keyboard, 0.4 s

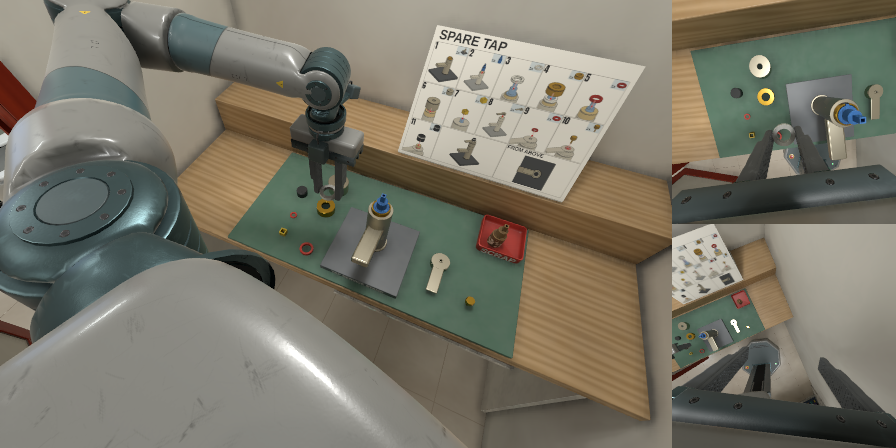R 417 -59 94, 12 99 -7, 54 -12 -83, 128. L -16 526 449, 1 100 0, 91 0 -42, 40. Base. Head 44 56. Camera 718, 0 83 56, 100 0 0

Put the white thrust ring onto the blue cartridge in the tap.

L> d72 r53 s21 x8
